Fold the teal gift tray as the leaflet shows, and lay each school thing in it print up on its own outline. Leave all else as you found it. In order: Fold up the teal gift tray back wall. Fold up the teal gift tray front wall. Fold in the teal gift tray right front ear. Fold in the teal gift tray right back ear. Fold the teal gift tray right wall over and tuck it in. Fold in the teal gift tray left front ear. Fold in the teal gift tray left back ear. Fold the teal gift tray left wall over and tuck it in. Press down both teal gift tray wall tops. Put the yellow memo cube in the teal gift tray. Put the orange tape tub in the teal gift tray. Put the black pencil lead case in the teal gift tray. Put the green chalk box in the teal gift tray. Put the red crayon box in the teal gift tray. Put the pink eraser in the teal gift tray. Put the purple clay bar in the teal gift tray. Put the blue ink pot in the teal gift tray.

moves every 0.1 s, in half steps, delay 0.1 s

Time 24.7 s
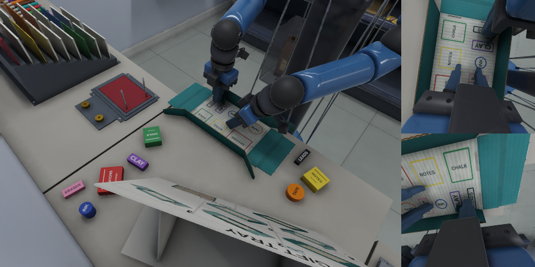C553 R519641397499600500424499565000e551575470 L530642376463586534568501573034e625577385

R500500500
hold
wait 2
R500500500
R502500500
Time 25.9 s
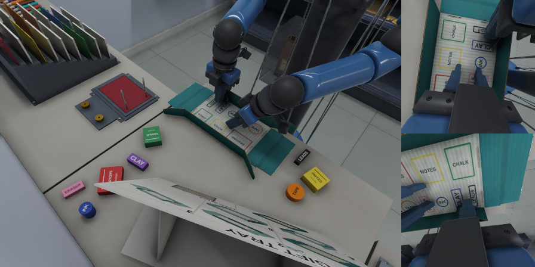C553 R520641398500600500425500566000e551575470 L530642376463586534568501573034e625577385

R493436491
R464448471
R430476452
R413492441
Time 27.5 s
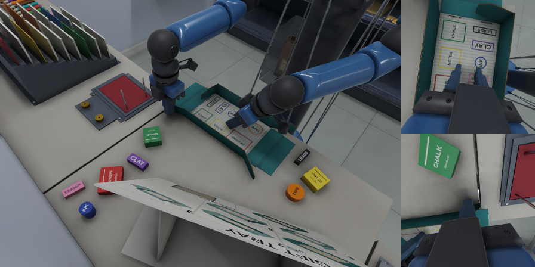C553 R481640386500600500425500566000e537576445 L530642376463586534568501573034e625577385

R559502537
R571502512
R572500490
R561500472
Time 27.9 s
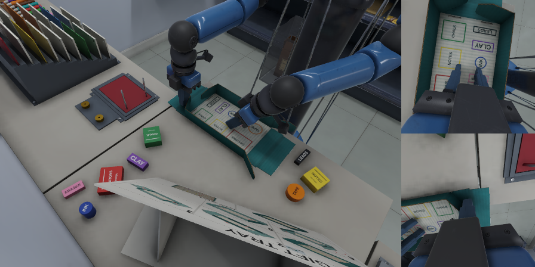C553 R493640392500600500425500566000e544577453 L530642376463586534568501573034e625577385

R546502460
R528502447
R512500445
R503500464
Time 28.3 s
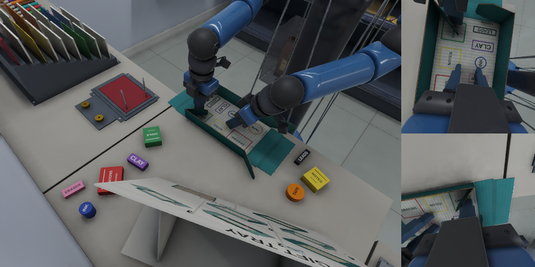C553 R504641382499600500425499566000e543577450 L530642376463586534568501573034e625577385

R500500488
hold
R498494502
R500466500
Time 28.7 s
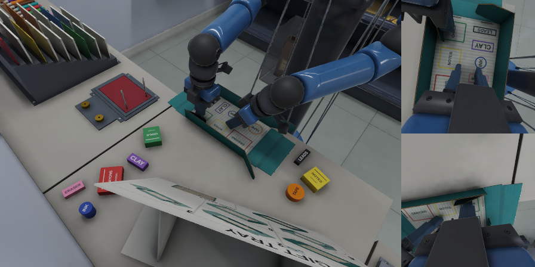C553 R504640380500600500425500566000e542577449 L530642376463586534568501573034e625577385

R499440506500500500540
R483450536498500498540
R464476568498500498540
R458496581498500498540
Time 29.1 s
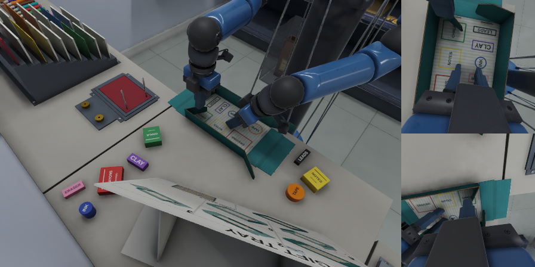C553 R503631383500600499425501566000e543577452 L530642376462586534568501573034e625577385

R460506579498500498540
R463520572498500498538
R469532560498500498500
R482540540498500498500
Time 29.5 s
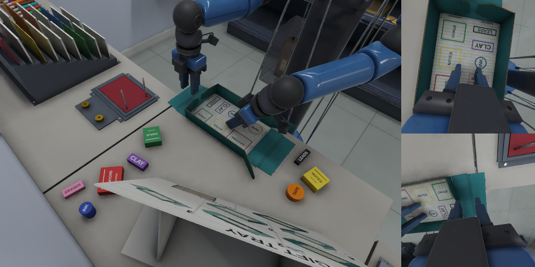C553 R494632400503600497425504566041e549577458 L530642376463586534568501573034e625577385

R493540521498500498500
R497526508
hold
hold
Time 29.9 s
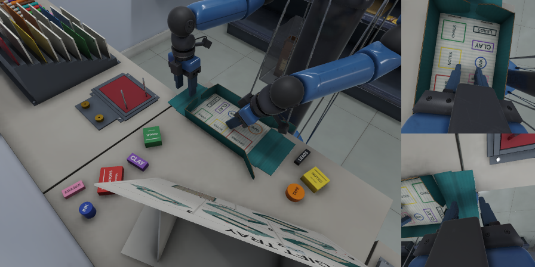C553 R492640406504600496425506566050e551576459 L530642376463586534568501573034e625577385

R500500500
R500502500500500498500
R502510502495500493500
R503520505492500489500
